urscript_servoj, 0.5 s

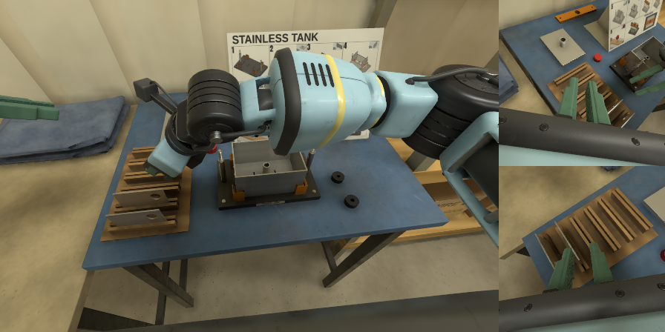R joints 114 12 -88 103 -109 53 27, 469 146 147, 26 62 -74, 94 -35 3, 24. L joints 88 78 -47 115 -78 55 -11, 520 310 242, 57 -57 -59, -71 -71 0, 13. Torso joints 426. Base. Head -5 50. Camera 180 -7 465, 64 -6 -77, -9 -100 0
servoj([1.9922, 0.2085, -1.5437, 1.7920, -1.9058, 0.9270, 0.4680]) # right
rq_move(200) # right
servoj([1.5349, 1.3701, -0.8218, 2.0145, -1.3566, 0.9528, -0.2002]) # left
rq_move(225) # left
set_torso([0.426])
set_base([0.000, 0.000, 0.0000])
set_head([-0.0887, 0.8720])

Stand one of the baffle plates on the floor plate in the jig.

servoj([1.9266, 0.0850, -1.5036, 1.5467, -1.5636, 0.9265, -0.1267]) # right
servoj([1.5347, 1.3703, -0.8217, 2.0141, -1.3556, 0.9523, -0.2013]) # left
set_base([0.000, 0.000, -0.0001])
